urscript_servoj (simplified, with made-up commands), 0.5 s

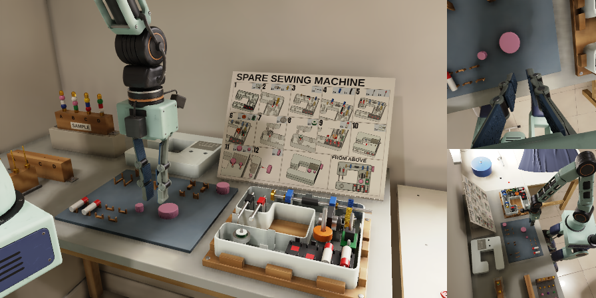R joints 31 16 26 138 -15 28 -7, 339 -35 100, -1 0 -100, 26 -97 0, 21. Torso joints 360. Base. Camera -104 -544 449, 74 56 -37, 60 -80 -2
servoj([0.5332, 0.2748, 0.4554, 2.4172, -0.2618, 0.4974, -0.1186])
rq_move(216)
set_torso([0.360])
set_base([0.000, 0.000, 0.0000])

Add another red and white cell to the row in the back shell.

servoj([0.1481, 0.2930, 0.4747, 2.4635, -0.2977, 0.4398, 0.3217])
